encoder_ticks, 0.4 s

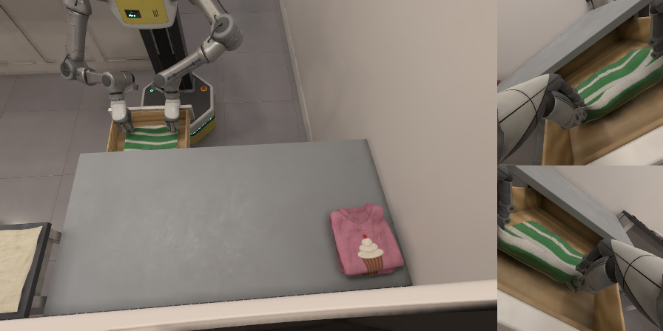R joints 28 28 -51 116 3 -85 64, 592 -95 733, 11 5 -99, 99 0 11, 0, tips 18 46 133, 24 61 137, 6 61 136, -12 53 132. L joints 84 45 -102 110 -145 61 -73, 591 104 733, 7 -5 -100, -100 0 -7, 0, tips 18 -47 132, 24 -63 135, 7 -64 136, -11 -57 131. Torso joints 624. Base. Camera 1374 390 1844, -44 6 -89, 7 100 3
2361,2372,1473,3372,2077,1081,2782,0,18,46,133,24,61,137,6,61,136,-12,53,132,3006,2564,887,3295,393,2747,1220,0,18,-47,132,24,-63,135,7,-64,136,-11,-57,131,624,0,0,2048

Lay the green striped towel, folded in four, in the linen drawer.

2360,2366,1477,3360,2115,1069,2774,0,22,76,117,21,38,126,6,50,131,-12,53,132,2994,2556,882,3279,409,2732,1211,0,21,-75,118,22,-44,127,6,-53,130,-11,-57,131,624,0,0,2048
